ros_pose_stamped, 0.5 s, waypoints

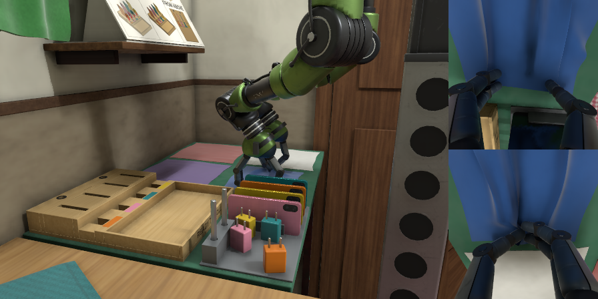R 290 -118 17, 0 0 -100, 99 16 0, 0, tips 0 -5 141, 12 5 144, -12 7 145. L 261 75 18, 1 0 -100, -99 -16 -1, 72, tips 0 45 146, 12 -43 147, -12 -43 147. Base. Camera -75 903 350, 45 -86 -25, -88 -47 -1
right_pose: {position: {x: 0.2903, y: -0.1183, z: 0.0168}, orientation: {x: 0.647, y: 0.762, z: -0.001, w: 0.001}}
right_gripper: {position: 0.0000}
right_thumb: {thumb_x: 0.0000, thumb_y: -0.0051, thumb_z: 0.1408}
right_index: {index_x: 0.0115, index_y: 0.0054, index_z: 0.1440}
right_middle: {middle_x: -0.0115, middle_y: 0.0071, middle_z: 0.1447}
left_pose: {position: {x: 0.2610, y: 0.0747, z: 0.0177}, orientation: {x: -0.763, y: 0.647, z: -0.003, w: 0.002}}
left_gripper: {position: 0.0716}
left_thumb: {thumb_x: 0.0000, thumb_y: 0.0454, thumb_z: 0.1458}
left_index: {index_x: 0.0115, index_y: -0.0433, index_z: 0.1471}
left_middle: {middle_x: -0.0115, middle_y: -0.0434, middle_z: 0.1470}
base: {forward: 0.0000, left: 0.0000, turn_left: 0.000}

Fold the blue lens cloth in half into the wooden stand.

right_pose: {position: {x: 0.2905, y: -0.1186, z: 0.0144}, orientation: {x: 0.648, y: 0.762, z: -0.001, w: 0.001}}
right_thumb: {thumb_x: 0.0000, thumb_y: 0.0107, thumb_z: 0.1324}
right_index: {index_x: 0.0115, index_y: -0.0084, index_z: 0.1368}
right_middle: {middle_x: -0.0115, middle_y: -0.0089, middle_z: 0.1366}
left_pose: {position: {x: 0.2699, y: 0.0757, z: 0.0278}, orientation: {x: -0.763, y: 0.647, z: 0.003, w: -0.001}}
left_gripper: {position: 0.0628}
left_thumb: {thumb_x: 0.0000, thumb_y: 0.0402, thumb_z: 0.1459}
left_index: {index_x: 0.0115, index_y: -0.0395, index_z: 0.1472}
left_middle: {middle_x: -0.0115, middle_y: -0.0389, middle_z: 0.1470}
